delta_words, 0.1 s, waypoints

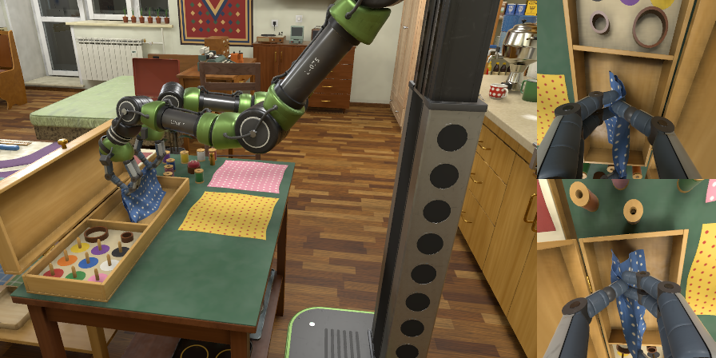R -365 496 1174, -8 100 1, 99 8 -14, 0, tips 0 -7 141, 12 2 144, -12 2 144. L -396 495 1001, 0 100 0, -99 0 14, 0, tips 0 -10 139, 12 -19 145, -12 -19 145. Base. Camera 1371, 1 42 91, 100 -1 0

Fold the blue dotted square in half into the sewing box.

R right 12 up 27 away 2 tipaway 0t500520489i500481490m500483490 L right 13 up 27 away 1 tipaway 0t500483488i500519493m500519493 B500500500
